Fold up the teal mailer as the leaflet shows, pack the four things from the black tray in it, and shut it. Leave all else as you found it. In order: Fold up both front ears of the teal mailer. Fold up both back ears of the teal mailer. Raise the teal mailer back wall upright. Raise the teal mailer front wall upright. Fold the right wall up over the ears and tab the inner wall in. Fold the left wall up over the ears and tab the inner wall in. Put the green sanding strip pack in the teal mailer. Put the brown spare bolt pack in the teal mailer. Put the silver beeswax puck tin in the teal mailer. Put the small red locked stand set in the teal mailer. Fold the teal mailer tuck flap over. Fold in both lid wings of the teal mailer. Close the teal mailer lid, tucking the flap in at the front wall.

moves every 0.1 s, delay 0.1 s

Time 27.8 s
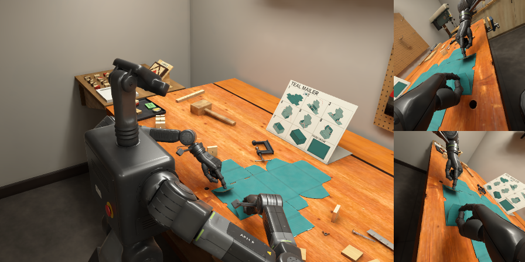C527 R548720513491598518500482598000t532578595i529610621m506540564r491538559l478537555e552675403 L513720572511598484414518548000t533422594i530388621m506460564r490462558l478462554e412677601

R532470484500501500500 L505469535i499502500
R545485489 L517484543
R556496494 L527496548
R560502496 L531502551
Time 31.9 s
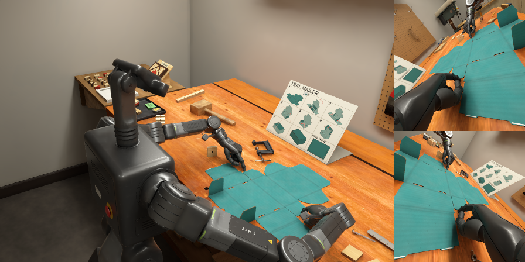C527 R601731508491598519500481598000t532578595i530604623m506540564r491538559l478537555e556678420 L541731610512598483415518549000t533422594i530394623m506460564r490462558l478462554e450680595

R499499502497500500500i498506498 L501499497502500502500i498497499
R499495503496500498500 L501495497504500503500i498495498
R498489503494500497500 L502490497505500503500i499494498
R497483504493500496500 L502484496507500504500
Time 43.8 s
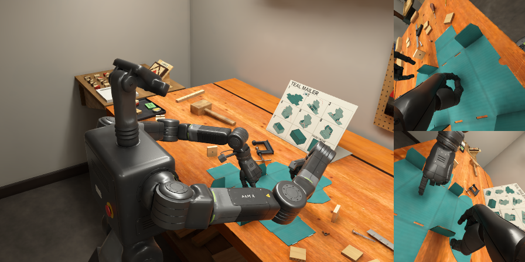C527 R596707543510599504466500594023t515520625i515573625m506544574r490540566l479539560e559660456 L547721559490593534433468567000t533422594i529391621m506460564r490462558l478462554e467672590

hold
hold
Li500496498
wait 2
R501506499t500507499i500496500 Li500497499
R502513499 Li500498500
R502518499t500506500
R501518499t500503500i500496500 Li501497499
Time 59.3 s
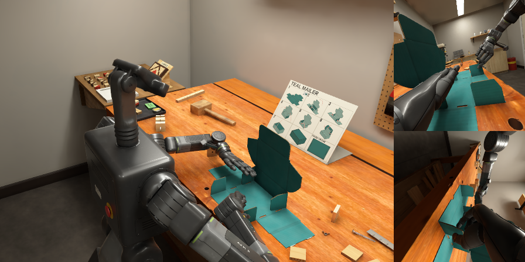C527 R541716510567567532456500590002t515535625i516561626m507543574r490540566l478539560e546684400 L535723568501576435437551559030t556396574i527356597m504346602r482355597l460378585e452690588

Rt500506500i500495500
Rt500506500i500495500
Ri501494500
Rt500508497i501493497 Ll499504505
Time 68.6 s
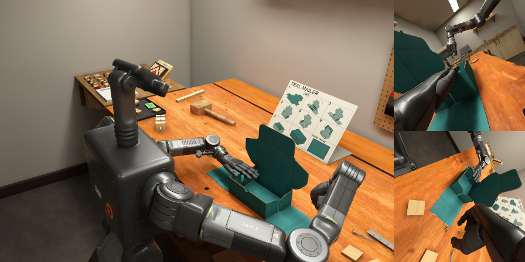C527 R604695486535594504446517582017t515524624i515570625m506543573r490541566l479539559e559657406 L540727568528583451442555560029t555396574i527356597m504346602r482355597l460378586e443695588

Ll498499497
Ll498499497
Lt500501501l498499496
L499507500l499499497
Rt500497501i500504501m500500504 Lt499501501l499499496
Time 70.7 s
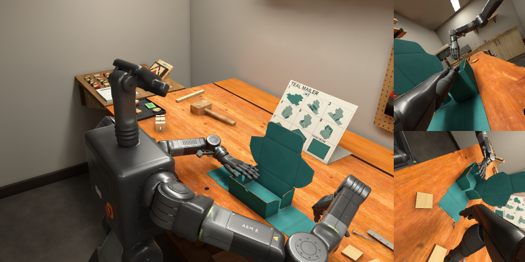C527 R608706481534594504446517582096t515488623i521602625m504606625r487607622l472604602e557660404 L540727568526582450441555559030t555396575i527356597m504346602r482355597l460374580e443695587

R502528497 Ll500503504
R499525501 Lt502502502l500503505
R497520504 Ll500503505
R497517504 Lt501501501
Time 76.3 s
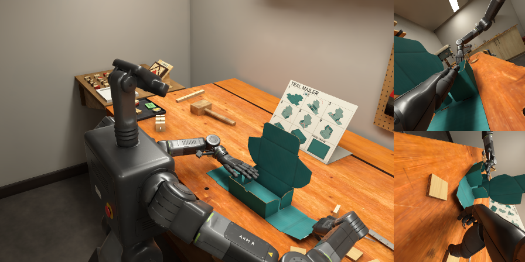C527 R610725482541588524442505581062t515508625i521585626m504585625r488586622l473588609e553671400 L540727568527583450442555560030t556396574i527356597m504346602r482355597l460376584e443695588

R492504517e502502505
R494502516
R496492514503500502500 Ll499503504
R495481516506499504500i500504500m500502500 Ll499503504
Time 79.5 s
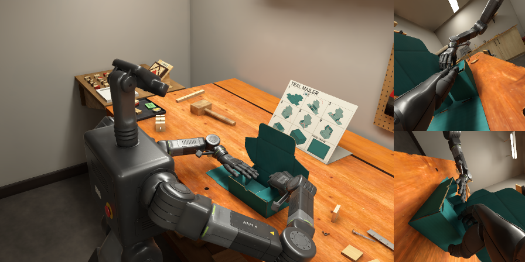C527 R578713536525585546444474579062t515508625i521585625m504586625r488586622l473588609e558673423 L540727568527582451442555560030t552396576i527356597m504346602r482355597l461378587e443695588

Ll498501500
Lt501501500l498504503
Lt502501500l497505504
Ll497501500
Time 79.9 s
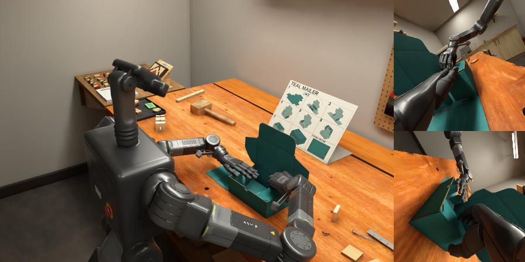C527 R577713536525585546444474578062t515508625i522585626m504586625r488586622l473588609e558673423 L540727568527582451442555560029t552395575i527356597m504346602r482355597l461378586e443695588

Lt502501500l497500498
Ri500500499 Lt502501500l497500497
Rt500502500i499502499m500497500r500497500l500496500 Lt502501501
R501502504498499496500t500508500m500492500r500492500l500491500 L499506500498499506500l498503501
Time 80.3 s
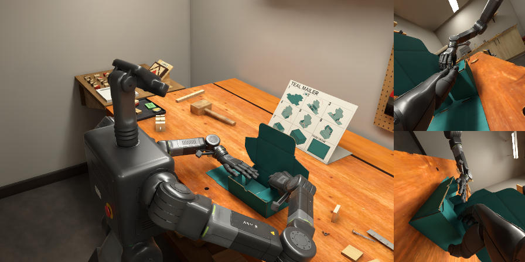C527 R578713536525585546444474578062t515508625i522585626m504586625r488586622l473588609e558673423 L540727568527583451442555560029t554396573i527356597m504346602r482355597l460377585e443695588

R501504507497499491500t500512500m500488500r500488500l500489500 L499504499496500507500l500501499
R501506507496500487500t500500499i500498501m500501500r500496500l500498500 L499502499496500508500t499501503
R499507503496501486500t500502500i500494501m500503500 L499501500495500508500
R499508500498502486500t500503500l500503500 Ll500501502
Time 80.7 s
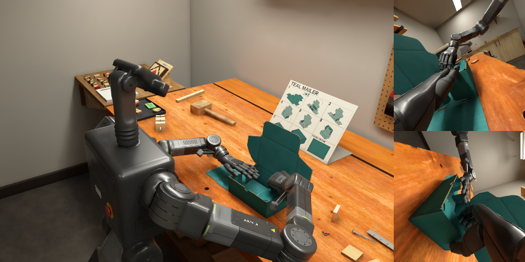C527 R578714538533584544441481579053t515515625i521587625m504578625r488576622l473578609e559672425 L540727568523582447439554558030t556397574i527356597m504346602r482355597l459377582e444694588

R499508497499501486500t500507500i500493500m500498500r500498500l500498500 Lt495499501
R500508497499501487500m500497500 Lt498499500l499502504
R501508497499501487500t501505499i500494499m500496499r500496500l500496500 Lt501499499
R501508496498501487500t501505499i500493499m500496499r500496500l500496500 Ll498503504
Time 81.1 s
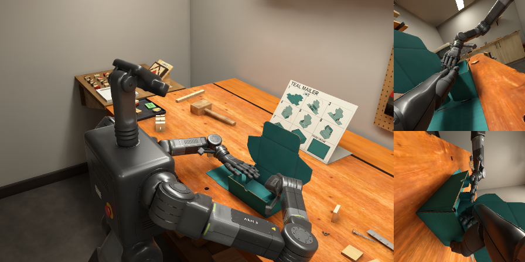C527 R578717537548577542440494580048t514517624i520582626m504580625r488577622l472579609e559671424 L540726568520581445437553557030t553396576i527356597m504346602r482355597l460376581e445694588

R502509495497500487500 Lt502500499l498503504
R503509495495500488500t501504500m500497500r500497500l500497500 Lt501500500l498503505
R503509495494499489500i501496500m500497500 Ll498504505
R503507495494500492500t500503500i501496500r500498500l500498500 Lt501500500l498504505
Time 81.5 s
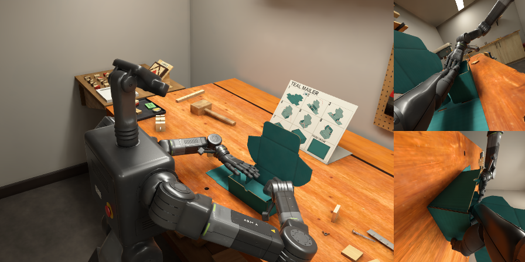C527 R580720536561569540440506580039t515522623i520577625m504576624r488573622l472575609e558672423 L540726568521581446437554557030t556396574i527356597m504346602r482355597l460375582e445694588

R504506495494500494500t500504499i500495500m500497500r500498500l500498500 Lt499500500
R503504497t500505499i500495500m500497500r500497500l500497500 Lt501500500l497506507
Rt500496501i500499501m500500501r500501500l500501500 Lt497499500
R500500500500500500500i501498501r500503500l500503500 L500500500500500500500t495498500l497505505
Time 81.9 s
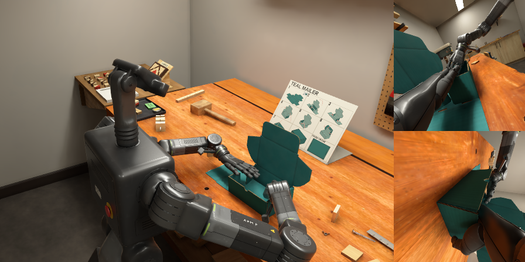C527 R581722534566566536441517579031t516527623i520574625m504572625r488570622l472572609e558673423 L540726568521581446438554557030t557397574i527356597m504346602r482355597l460376584e445694588

Rt499493501 Lt496499500l497504505
Rt500497500i501497500 Lt499500500
Rt500499500 Lt503501500l500502503
Ri500497499 Ll500505505
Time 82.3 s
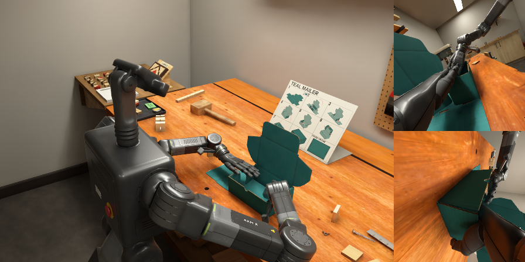C527 R581722535566566536441516579038t515520624i521574626m504573625r488573622l472575609e558673423 L540725568523581446439555557029t552395574i527356597m504346602r482355597l458378586e445694588

Ll500506506
Ri500496499 Ll500502502
R501501499 L499505499499500504500t501500500
R502505499499500500500 L498510499498499507500l500500499
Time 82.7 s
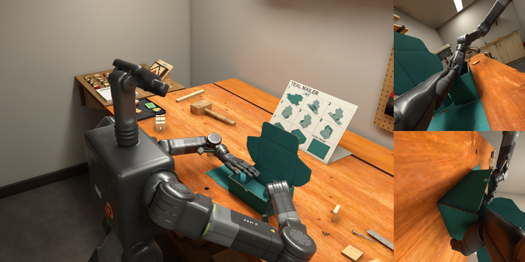C527 R581722534566566536441516579038t515520624i521574625m504573625r488573622l472575609e558673423 L540725568523581446439555557030t556396575i527356597m504346602r482355597l460380589e445694588

R503509499 L497513499497499508500l500502501
R503510499i500496500 L497512500l499502502
R504511499i501496500 Lt499500500
R504510499498500499500i501495500 L500509501499500505500l497503504
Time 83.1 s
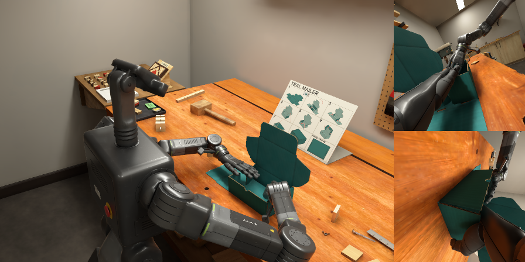C527 R581723535566566536441516579038t515520624i520574625m504573625r488573622l472575609e558673424 L539726568520581445437553556030t557396574i527356597m504346602r482355597l463376583e445694587

Rt500501501 Ll496504504
Ll496504505
R504509498499501499500i501494499 Ll495505505
Rt500501500 Ll495505505
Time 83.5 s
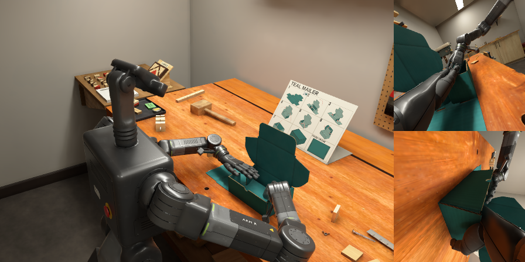C527 R581723535566566536440516578038t515520625i521574626m504573625r488573622l472575609e558673424 L539726568520582446437553557030t556396574i527356597m504346602r482355597l463375582e445694587

Ll494507507
Rt500501499 Ll494505505
Rt500503499i501496500m500498500r500498500l500498500 Ll494507507
R503507498500501499500t500502500i500499500m500495500r500494500l500495500 L501510502
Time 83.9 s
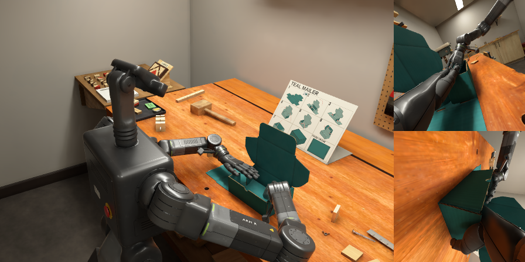C527 R581723535565566536440516578037t515521625i521574625m504573625r488573622l472575609e558673424 L539726568520582446437553557030t556396574i527356597m504346602r482355597l460376583e445694587

R503504498t500501500m500495500l500495500 L501513502l495507508
R502502497502501500500t500499500i500499500m500495500r500494500l500495500 Ll495505506
R502500497503500501500t501511498i500493499m500497499r500498500 L500513502l495506507
R502499497504500502500t502526492i500485497m500493497 Ll495509509
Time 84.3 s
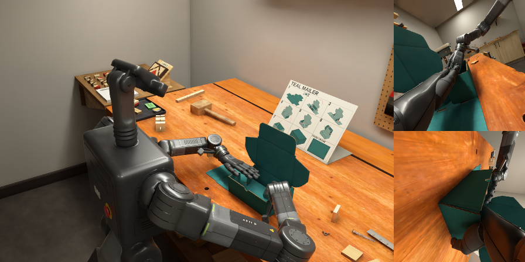C527 R581723534565567536441515579035t515522624i520575626m504570626r488566622l472569609e558673423 L540726568521582446439554558030t556396574i527356597m504346602r482355597l460374581e445694587

R503499497505500502500t504537485i500478494m501489495
R504498496t503527488i500477493m501488495 Ll495510510
Rt502525489i500476492m501486495r500498500l501498500 Lt499499500
R503498497t502525489i499477493r500497500l501497500 Ll494509508
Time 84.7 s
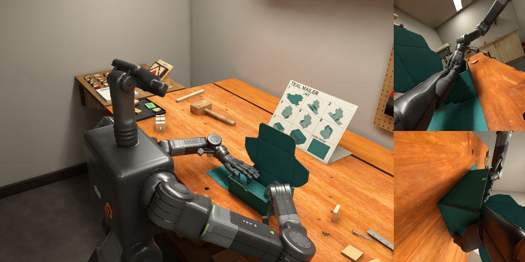C527 R581722534563567538441510580017t516536622i521570625m504566624r488566622l472568609e558673422 L540727568521582447439554558030t556396574i527356597m504346602r482355597l460376584e445694587

Rt502526488i499478493m500487496r500496500l500496500
Rt502527488r500497500l500497500 Lt499500500
Rt502527487m500488496r500497500l500497500 Lt500500501
Lt499500501
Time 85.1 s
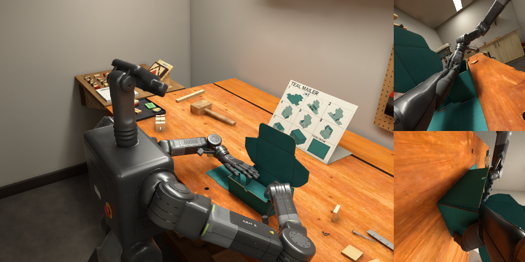C527 R581722534564568537442511581011t517537622i521564624m504562624r488562622l472564609e558673422 L540727568521582447439554558030t556396574i527356597m504346602r482355597l460378586e445694587

Rt502528487i499481494m500488496r500497500l500498500
Lt499500501
Rt502529486i499481493m500488495r500498500l500498500
Rt502530485i499482493m501488495r500497500l500497500
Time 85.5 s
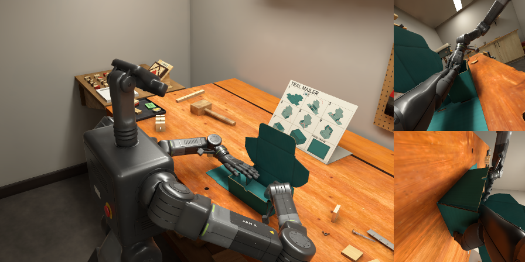C527 R581722533564568537442511581007t517538622i521561624m504560625r488559622l472562609e558673422 L540727568521582447439554558030t557396574i527356597m504346602r482355597l460378586e445694587

R503499497
R503499496502497499500
R503499496500497497500t501530485i498484494m500488495r501493497l500498500 Lt499500500
R504498496497497496500
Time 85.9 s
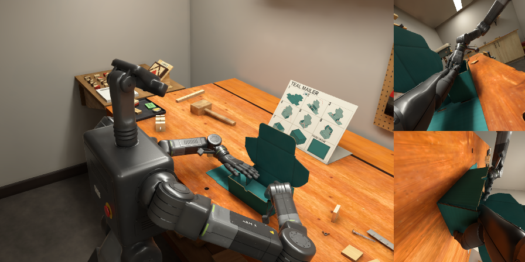C527 R581722533564568536442511581004t517540622i522559624m505558624r487558623l472559609e558673422 L540727568521582446439554558030t557397574i527356597m504346602r482355597l460378586e445694587

R503497496495497494500 Lt498500500
R504496496495498494500i499482493m501487494l500499500 Lt498500500
R503496498497498495500 L499513500t498499500
R503497498499499497500 Lt501500500
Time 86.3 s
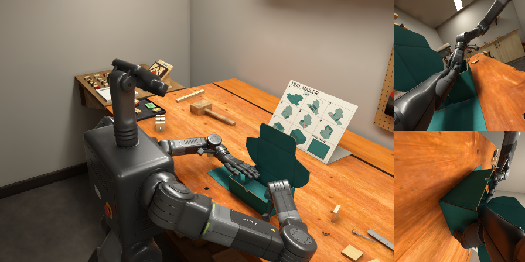C527 R582722532567567532442520579003t517541623i521560625m504558625r488556621l472557609e559672423 L540726568521582446439554558030t554396574i527356597m504346602r482355597l459378586e445694587

hold
R503499499 Lt499500501l496506507
Rt499529485i498481492r500497499
Ll497508508
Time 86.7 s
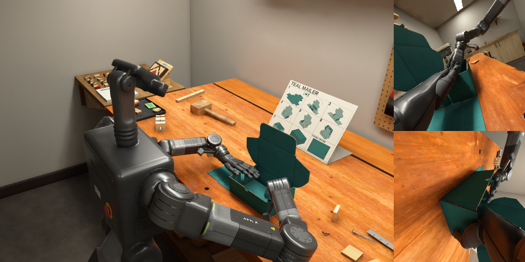C527 R582721532568566532442523578003t518540623i522560625m504557625r488555621l472557609e559671424 L540726569522582446439554557030t555396574i527356597m504346602r482355597l459376584e445694587

Lt501500500
R503500500502500499500t498524488i500485494m501491496
R501502502506500502500t496517493i500488496m501493497r500498499 L500515500499499505500
R500504503508500503500t495512495i500491497m500494497 L502515501501499503500t501500500l497507507
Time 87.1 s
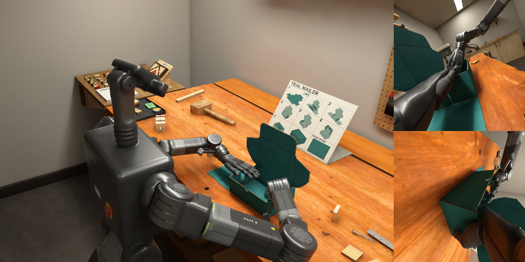C527 R582721532568566532442522578003t517540623i520560625m504557625r488555621l472557609e559671423 L540726569522582447439554557030t555396575i527356597m504346602r482355597l459378586e445694587

R500505504504499500500t494509497i500493498r500499500 L503515502502500501500t502501500
R501506504499499498500t495508497i500496499m500495498 L502514503501500502500t500500501l498506506
R502508505499499498500t495508497i500497499m501496498
R502510506501499499500t496508497i500498499m501498499 L500514502499499505500t500501502l498506505
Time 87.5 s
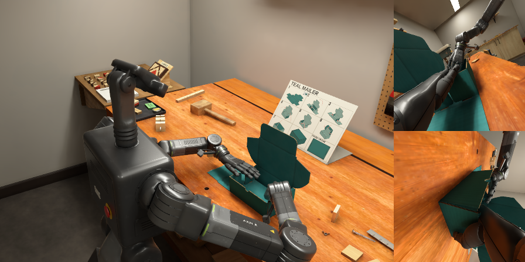C527 R581722532566567533441518579005t515537624i521558625m504556624r488554621l472557609e558672423 L541727569526583450441555560029t556395573i527356597m504346602r482355597l459380588e446695587

R502511506t497507497i500499499r500499500 Lt500502502l498505505
R502512506t501509497m499500500 Ll498504504
R503513506 Lt501502503l498503503
L500514501t500502503l499503503
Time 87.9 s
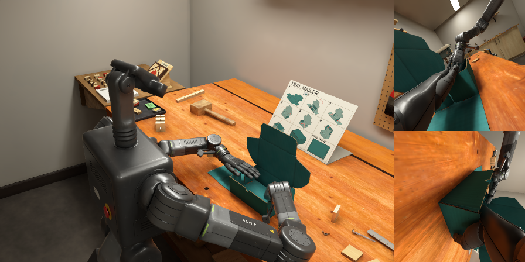C527 R581723533566567534441517579007t514535624i521557624m504555624r488553621l472557609e558673424 L541727569526583450441555559029t553395573i527356597m504346602r482355597l460379588e446694587

Rt501509498r500501500 Lt501502503
R503512505 Lt503503503l498504504
Ri500500501 Lt502502503l498504503
Lt502502502
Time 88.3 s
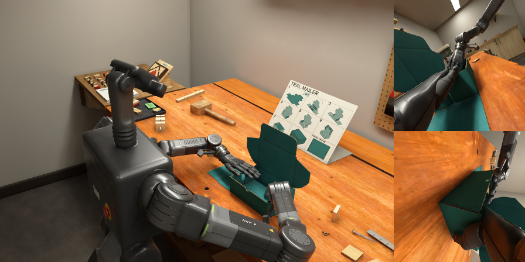C527 R581723533565568534441517579007t514534624i521557624m504555624r488554621l472557609e558673424 L541727569526583450441555559029t553395574i527356597m504346602r482355597l461379587e446694587

Rr500499500 L500514501499500504500t503502502l497503503
Lt505503502l497502502
Ll497502502
Lt505503503l498502502
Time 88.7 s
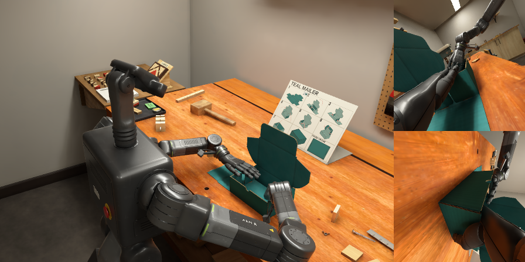C527 R581723533565568534441517579008t515533625i521557625m504555624r488554621l472557609e558673425 L542727569526582450441555559029t554395574i527356597m504346602r482355597l461378586e446694587

Rr500501500 L499512501l498501501
R502510504 L501509499t504504503
R502508503 L502502498t503503503
R503505501501501497500 L502488498
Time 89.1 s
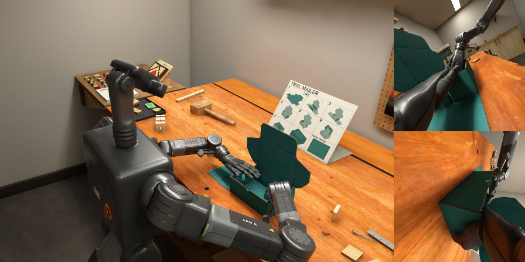C527 R581723533565568534441517579008t514533625i521557625m504555624r488554621l472557609e558673425 L542727569526583450440554559031t558397574i527356597m504346602r482355597l461377586e446694587

R504502500r500499500 L500472500t501501501l498501501
R502502499 L498456499500500501500t499499500e492485515
Rt501507498i500498499 L494451501503500501500t497498498l500498498
Rm501498500 L490458505507501501500t497497498l501498498
